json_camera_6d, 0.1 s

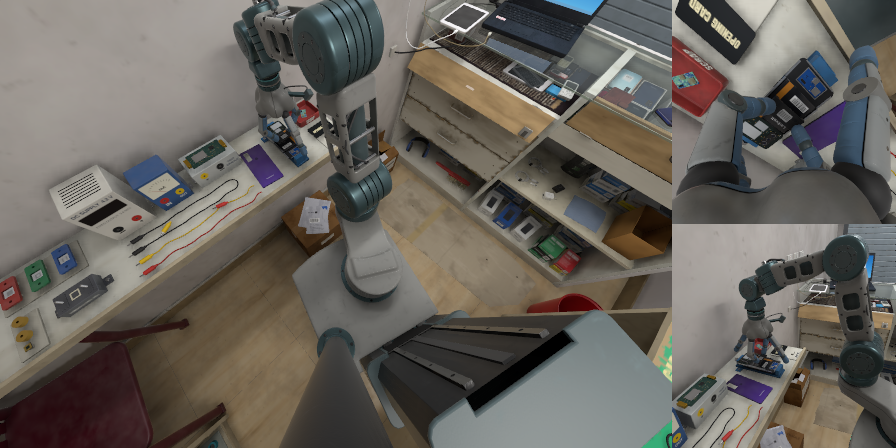R -170 -294 718, 0 40 92, -74 61 -27, 37, tips 0 -28 157, 107 0 151, 0 28 157, -108 0 151. Base. Camera 1452, 0 -40 -92
{"arm": {"position": [-0.170, -0.294, 0.718], "rotation": [0.667, 0.684, -0.296, -0.745, 0.612, -0.266], "gripper": 0.037, "thumb": [0.000, -0.028, 0.157], "index": [0.107, 0.000, 0.151], "middle": [0.000, 0.028, 0.157], "ring": [-0.108, 0.000, 0.151]}, "base": [0.000, 0.000, 0.000]}

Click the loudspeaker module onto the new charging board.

{"arm": {"position": [-0.156, -0.285, 0.697], "rotation": [0.667, 0.683, -0.296, -0.745, 0.612, -0.266], "gripper": 0.022, "thumb": [0.000, -0.013, 0.150], "index": [0.103, 0.000, 0.153], "middle": [0.000, 0.004, 0.145], "ring": [-0.109, 0.000, 0.151]}, "base": [0.000, 0.000, 0.000]}
